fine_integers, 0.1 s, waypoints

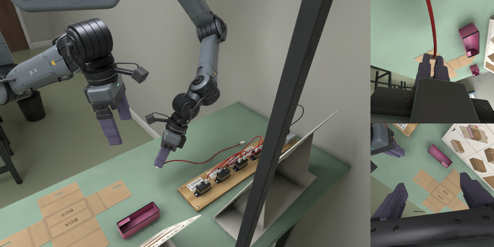R 375 78 338, 10 14 -99, 95 -32 5, 94. L 293 182 110, 16 -47 -87, 91 -26 31, 11. Base. Camera 878 81 708, -76 25 -60, 29 96 2
37458,7817,33839,-24951,-17990,-2445,9400,29320,18226,11017,21561,15152,-1990,1079,0,0,0

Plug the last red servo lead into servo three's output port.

37466,7819,33791,-24979,-17988,-2414,9400,31156,20801,12017,24480,13386,429,0,-8,37,0
